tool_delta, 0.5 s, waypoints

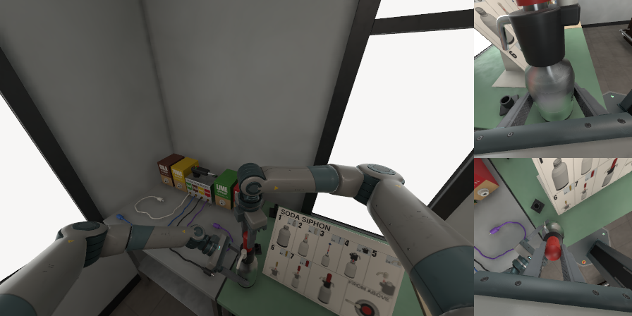R 38 515 344, 0 100 0, 39 0 -92, 32. L 44 716 342, 83 50 -23, -27 0 -96, 85. Base. Camera 775, 0 49 87, 100 0 0

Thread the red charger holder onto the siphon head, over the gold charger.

R499500501500500505497 L500500500500500500490 B500500500
